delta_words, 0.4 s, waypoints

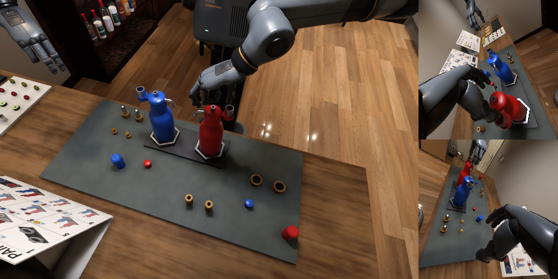R -445 396 528, 0 100 0, 68 0 -73, 68, tips 17 4 123, 27 89 125, 6 89 124, -13 40 67. L 29 419 409, 1 100 0, 100 -1 3, 66, tips 17 -5 124, 27 -88 125, 6 -88 125, -13 -40 66. Base. Camera 704, 3 83 55, 100 -4 0

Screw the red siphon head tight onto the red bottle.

R right 0 tipaway 0 close 1t500500500i500500500m500500500r500500501 L left 2 up 1 tipnear 1 ccw 40 open 1t500501500i500500500m500500500r500500500 B500500500
